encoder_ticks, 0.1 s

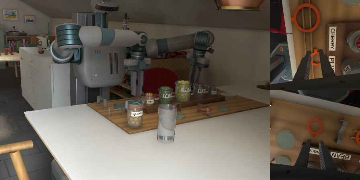R joints 106 16 -91 116 -75 86 -85, 456 11 818, 0 0 -100, -7 100 0, 24. L joints 119 68 -108 120 111 -98 -31, 439 385 821, -16 -1 -99, 98 12 -16, 24. Torso joints 461. Base. Camera 1633 -708 1171, -83 50 -24, 51 86 3
3253,2235,1013,3371,1193,3029,1086,24,3399,2824,818,3418,3307,936,1691,24,461,0,0,2048

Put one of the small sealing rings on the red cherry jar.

3244,2239,999,3388,1178,3018,1065,24,3388,2832,813,3431,3294,940,1677,24,462,0,0,2048
